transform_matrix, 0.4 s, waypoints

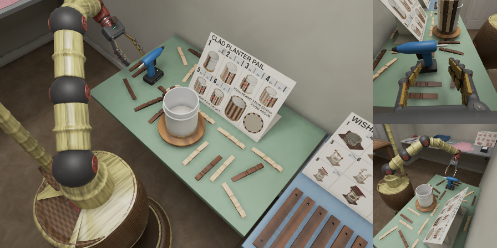R 547 371 128, 4 -81 -59, -100 -5 1, 80. Base. Camera 23 -472 1001, 40 38 -83, 69 -72 0
matrix: 0.034 -0.999 0.037 0.547 -0.588 -0.049 -0.808 0.371 0.808 0.006 -0.589 0.128; gripper: 0.080
base: 0.000 0.000 0.000

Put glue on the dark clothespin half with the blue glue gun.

matrix: 0.044 -0.996 0.084 0.581 -0.493 -0.095 -0.865 0.379 0.869 -0.003 -0.495 0.132
